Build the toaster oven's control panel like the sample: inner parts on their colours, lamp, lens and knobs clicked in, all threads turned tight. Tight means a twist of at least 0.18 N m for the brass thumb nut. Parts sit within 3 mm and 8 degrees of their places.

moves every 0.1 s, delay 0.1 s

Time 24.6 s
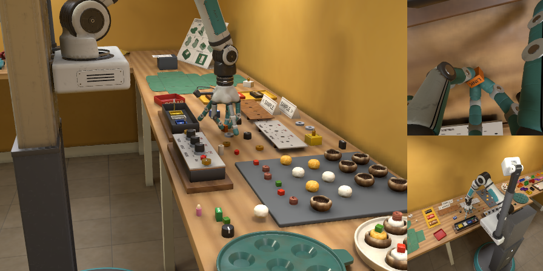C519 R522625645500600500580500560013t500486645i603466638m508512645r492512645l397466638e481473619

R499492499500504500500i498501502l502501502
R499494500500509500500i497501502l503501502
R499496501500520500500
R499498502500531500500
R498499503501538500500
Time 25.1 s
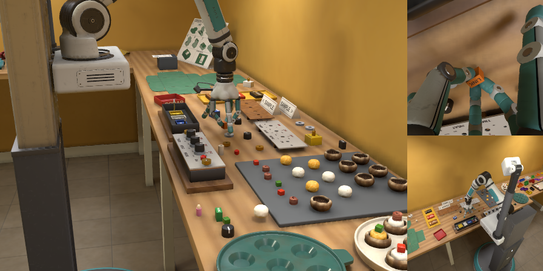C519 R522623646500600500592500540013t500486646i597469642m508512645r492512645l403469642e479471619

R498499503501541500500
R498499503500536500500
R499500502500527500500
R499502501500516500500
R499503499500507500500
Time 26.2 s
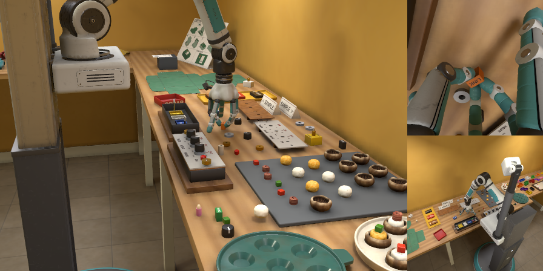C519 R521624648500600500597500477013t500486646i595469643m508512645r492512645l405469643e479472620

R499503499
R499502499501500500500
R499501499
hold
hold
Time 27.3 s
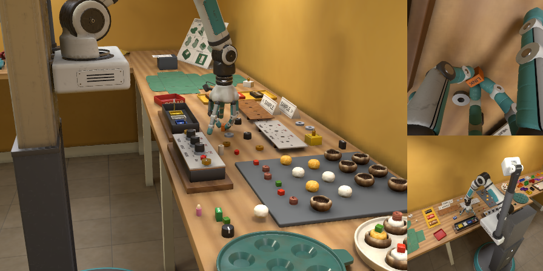C519 R521625648500600501597500477015t500484646i595469643m508513646r491513646l405469643e480473620

R499498498t500498500i502499498m501501500r499501500l498499498
R499494498t500495500i506498496m503503501r497503501l494498496
R499488499t500497500m502502500r498502500
R499480499500503500500t500495501i511497493m504505501r496505501l489497493
R499475499500507500500t500494501i515495489m504505501r496506501l485495489
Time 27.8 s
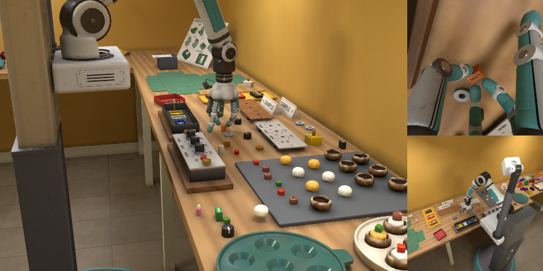C519 R521622648500600501597500476022t500481646i593470644m511515645r489515645l407470644e479471620

R499478499500518500500i512496491m504505501r496505501l488496491
R499485499500531500500t500496500i513496490l487496490
R499492500500541500500i510497491l490497491
R499497500500547501500t500499500
R498499499500549501500i507498494l493498494
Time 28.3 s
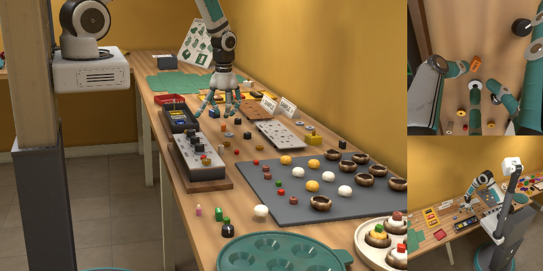C519 R521614648500600500573500431036t500474647i607465634m515521647r485521647l393465634e475466617

R498499499500550500500i507498494l493498494
R498499499500550500500i504499496l496499496
R499499499500549500500i502499498l498499498
R499501499500547500500
R498502499500544500500
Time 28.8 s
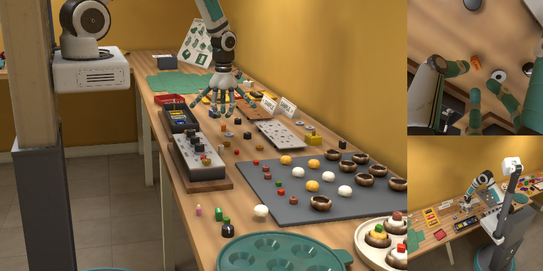C519 R520614648500600500489500401036t500474647i613464629m515521647r485521647l387464629e474465617

R498505499500533500500
R499507499500520500500
R500505499500509500500
R500501499500503500500
R499499499
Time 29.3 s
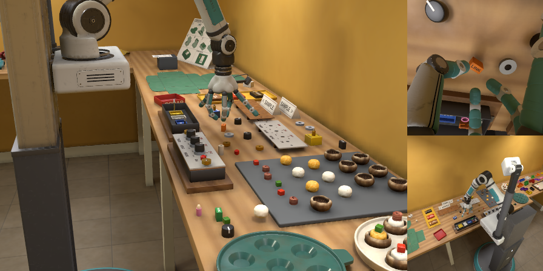C519 R520617648500600500448500415036t500474647i613463629m515521647r485521647l387463629e476467618

hold
hold
R500502499
R499507499500499499500
R499513499
R499517499500499500500t500502500m499499500r501499500
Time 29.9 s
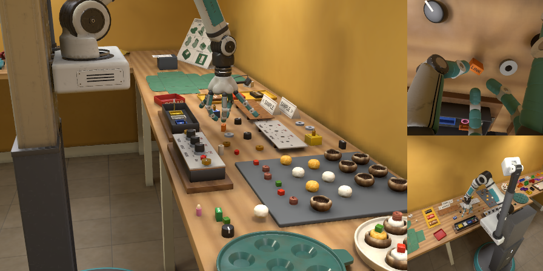C519 R520618648500600500448500414036t500474647i613463629m515521647r485521647l387463629e476468619

R500514499t500502499
R499510499t500505498i498501502m497496498r503496498l502501502
R499504499t500503500i499500500m499498500r501498500l501500500
R499502499t500505501i500500499m497496500r503496500l500500499
Rt500507501i501499499m496494501r504494501l499499499
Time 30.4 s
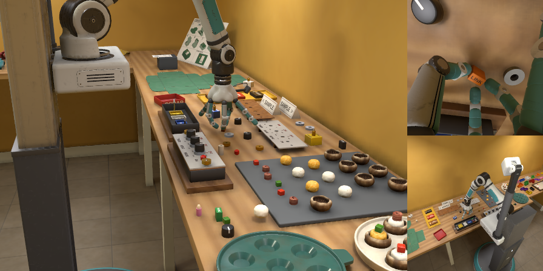C519 R520625648500600500449500414029t500478645i611464631m513518646r487518646l389464631e479473621

Rt500504500m498496500r502496500
Rt500499500m501500500r503496500
Rt500503498i499501501m498497498r501499499l501501501
Rt500507497i498501502m496494497r502497498l502501502
R499498499t500510495i495502505m494492496r503495496l505502505
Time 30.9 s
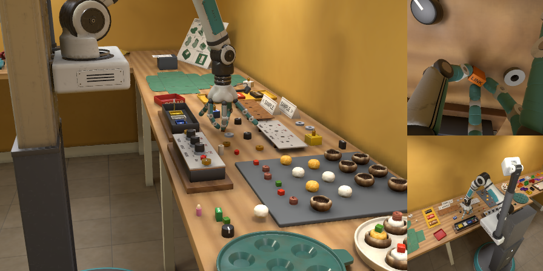C519 R520626648500600500449500414022t500481647i612463629m512517647r490513647l388463629e480473621

R499493498i494502505r503496497l506502505
R499487498500497500500t500508496i494502505m495491495l506502505
R495477498500488500500i494502505m495490495l506502505
R491468497500478500500i494502505l506502505
R486465496500464500500i494502505m496490495r502499499l506502505
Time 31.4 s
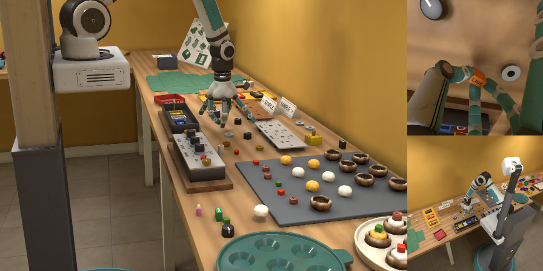C519 R519620648500600500456500410017t500484646i605466636m511517647r492511644l395466636e477469619

R481469494500453500500
R478479494500449500500
R478489494500447501500
R478495494500447501500
R478498494500447500500
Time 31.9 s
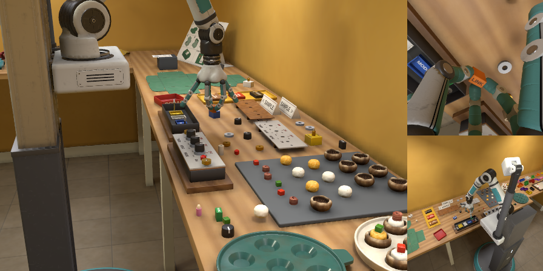C519 R509607646500600500537500407017t500483646i600468640m511517647r492511644l400468640e466458614

R477499494500447500500
R477499494500447501500
R477499494500447501500t500507497m495489494r502499499
R478500494500447500500
R478499494500447500500
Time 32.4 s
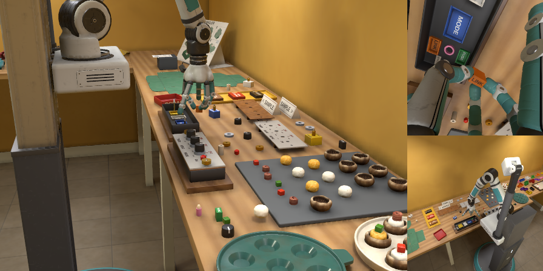C519 R497607643500600500598500480017t500483646i599468640m511517647r492511644l401468640e461454613

R477499493500447501500
R478499493500447501500
R478500494500447500500
R478499494500447500500
R480500495501449500500
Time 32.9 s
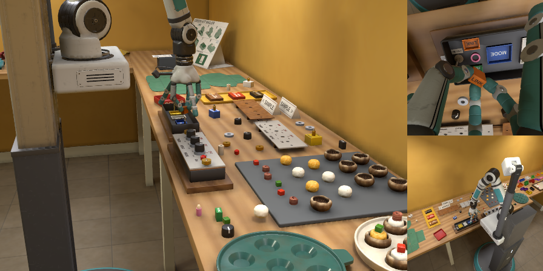C519 R486607640500600499570501571017t500483646i599468640m511516647r492511644l401468640e455451612

R484506495500459501500
R489512496500470500500
R494514498500483500500
R497512499m496489495r502500500
R499507499
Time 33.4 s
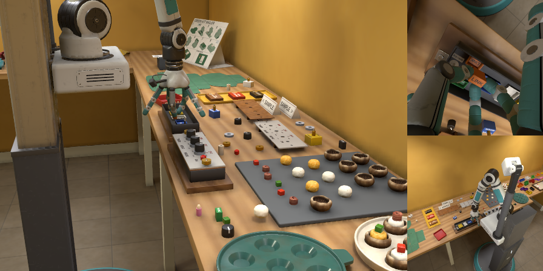C519 R478611638500600500511500599017t500483646i599468640m511516647r492511644l401468640e455452615

hold
hold
hold
R500500498
R500503498501501500500
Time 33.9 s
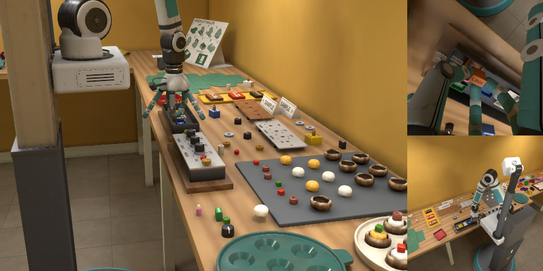C519 R478613638500600499510501599017t500483646i599468640m512516647r493511644l401468640e457453617

R501504498501502501500m494489494
R501505497
R501504498501502501500
R501504498501503501500
R501505498
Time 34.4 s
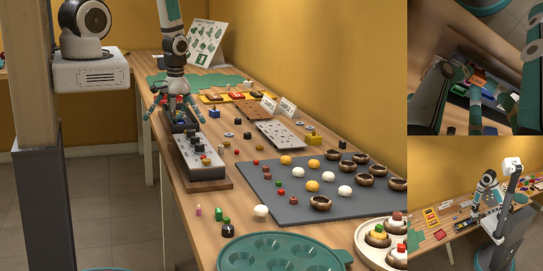C519 R479616638498600501514499599017t500483646i599468640m512516647r493511644l401468640e459455617

R500505498
R499504498
R499504498
R499505499
R499505499
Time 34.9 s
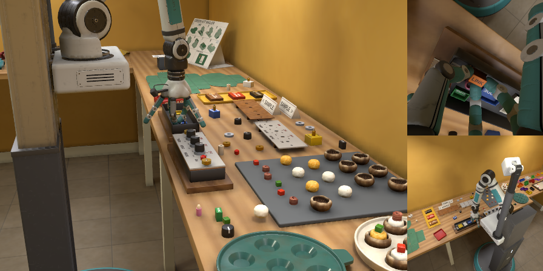C519 R479619637498600501515499599017t500483646i599468640m512516647r493511644l401468640e462457619

R499503499
hold
hold
Rt501505497m495492496r500500499
Rt500502499m498497499r500500499
Rt500499500m501500500r500501500
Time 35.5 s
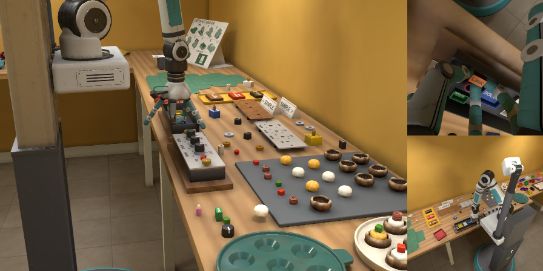C519 R479620637498600501515499599018t500483646i599468640m512516647r493511644l401468640e463458620

Rm501500500
R500499498t500499500m501501500r499501501
R500498498r499501501
R499493499t500497499m502502499r498503500
R499487498t500499500m500501499r499501500
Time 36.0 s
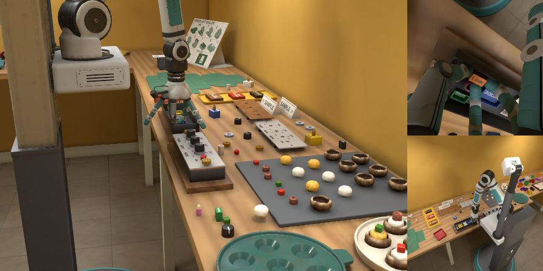C519 R479620637498600501515499599021t500481647i599468640m514518648r492512645l401468640e463458620

R501477495500502500500t500496500i502499499m502503499r497504500l498499499
R505469490500505500500t500495500i507498495m502503500r495506501l493498495
R512468479500512500500t500495500i509497493r495506502l491497493
R519472465500519500500m500501500r496505502
R525482454499525500500
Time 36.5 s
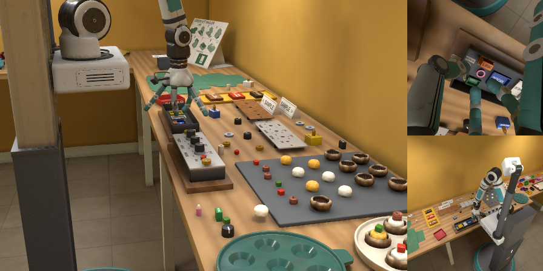C519 R483606631498600501527499596034t500475646i606466636m516521647r487519646l394466636e455450609

R527492447499527500500i504499496l496499496
R527498444499528500500i504499496r499501500l496499496
R526500443498528500500
R524500442498528499500i502499498l498499498
R522500440498529499500
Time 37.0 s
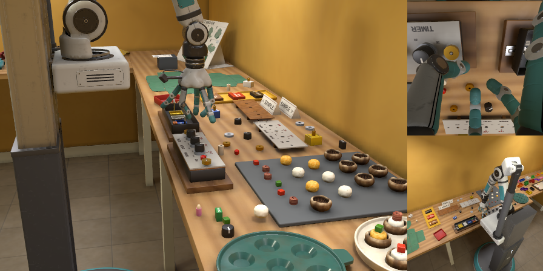C519 R497603603498600501571501571036t500474647i608465633m515521647r485521646l392465633e458447593

R521500439499529500500
R520500439499528500500
R518500439498528499500i504499496
R515501439498528500500l496499496
R513500439499529500500
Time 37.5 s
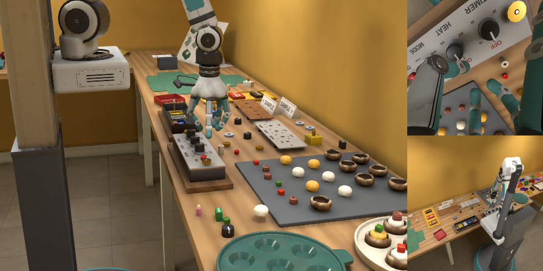C519 R509603567499600501598501520036t500474647i608465634m515521647r485521646l392465634e464449574

R512500438499529500500l497499498
R510500438498528500500
R508501438498528500500l496499496
R506500437499528499500i504499497l496499496
R505500437499528499500l497499497
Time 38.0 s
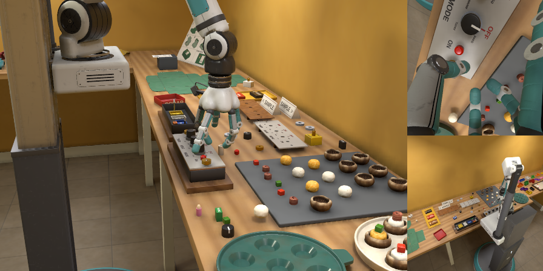C519 R514603537499600501596501472036t500474647i608465634m515521647r485521646l390464631e466453562

R502500438499528500500
R500501438499528500500i503499497
R498504438498528500500
R496510440499528500500
R495520446499526500500
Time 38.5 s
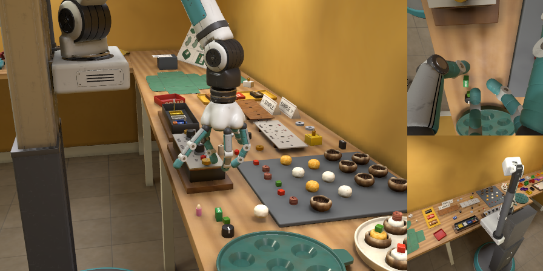C519 R515604504500600500569501427036t500474647i612464630m515521647r485521646l387463629e467460545

R495527455499522500500
R496523471499515500500
R497515486499508499500
R498506496499503499500
R499501500
